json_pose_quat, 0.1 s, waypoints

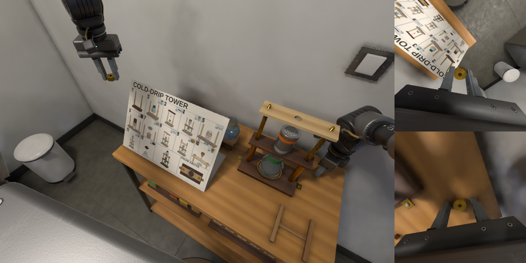R 656 -296 17, 0 0 -100, 90 -43 0, 48. L 521 482 345, 0 0 -100, -38 92 0, 27. Base. Head 21 49. Camera 123 28 692, 61 23 -76, 36 -93 0
{"right": {"position": [0.656, -0.296, 0.017], "rotation": [0.002, 0.844, 0.536, 0.000], "gripper": 0.048}, "left": {"position": [0.521, 0.482, 0.345], "rotation": [0.001, 0.194, -0.981, 0.002], "gripper": 0.027}, "base": [0.000, 0.000, 0.000], "head": [0.368, 0.862]}

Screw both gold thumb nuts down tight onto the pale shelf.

{"right": {"position": [0.656, -0.297, 0.017], "gripper": 0.008}, "left": {"position": [0.520, 0.483, 0.345], "rotation": [0.000, 0.192, -0.981, -0.002], "gripper": 0.000}, "head": [0.358, 0.863]}
